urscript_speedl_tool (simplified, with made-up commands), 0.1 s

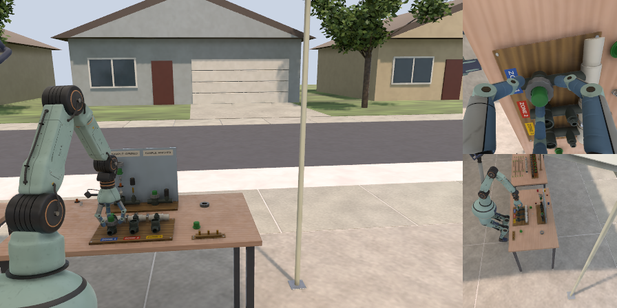R -516 619 1411, 0 100 0, 55 0 84, 57, tips 0 -37 147, 31 17 147, -32 19 147. Base. Camera 685, 0 23 97, 100 1 0

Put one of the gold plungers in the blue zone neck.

speedl(in_tool([-0.010, 0.004, -0.072, 0.00, 0.00, 0.00]), a=5)
rq_move(153)
set_thumb([0.000, 0.000, 0.000])
set_index([0.000, 0.000, 0.000])
set_middle([0.000, 0.000, 0.000])
set_base([0.000, 0.000, 0.00])
